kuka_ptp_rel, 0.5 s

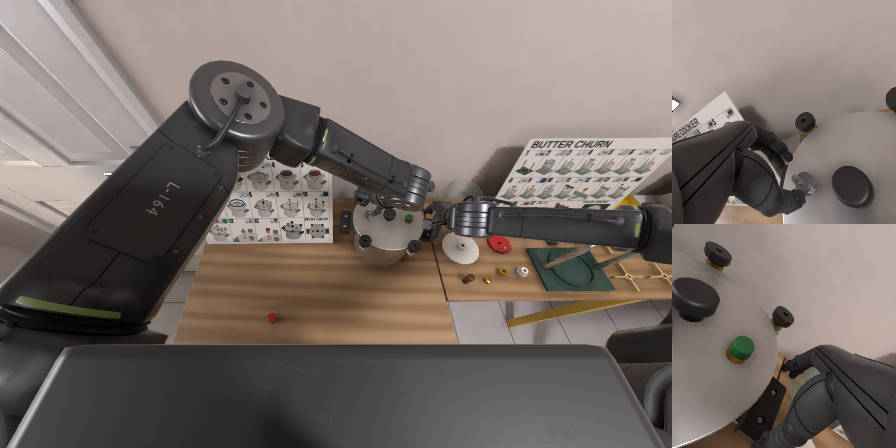R joints 89 65 -125 121 25 -54 93, 460 -274 131, 0 0 -100, 99 -11 0, 79, tips 12 -7 104, 20 86 106, 6 85 105, -8 34 55, -18 33 50. L joints 100 -13 -122 85 73 -81 133, 481 -95 189, 0 0 -100, -86 -51 0, 32, tips 12 -17 105, 20 -62 106, 6 -62 106, -8 -33 56, -18 -33 50. Torso joints 872. Base. Head 0 58. Camera 123 -3 678, 53 0 -85, 0 -100 0

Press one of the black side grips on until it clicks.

R: PTP_REL {A1 -2.74, A2 -1.44, A3 0.14, A4 -1.80, A5 -2.65, A6 0.32, A7 2.02}
R: GRIP(66.8)
R: SET_thumb({thumb_x 0.0, thumb_y 4.8, thumb_z 0.8})
R: SET_index({index_x 0.0, index_y -7.8, index_z -0.6})
R: SET_middle({middle_x 0.0, middle_y -6.8, middle_z 0.0})
L: PTP_REL {A1 -4.48, A2 -0.11, A3 -0.11, A4 -1.96, A5 -3.77, A6 -0.61, A7 0.30}
L: GRIP(30.3)
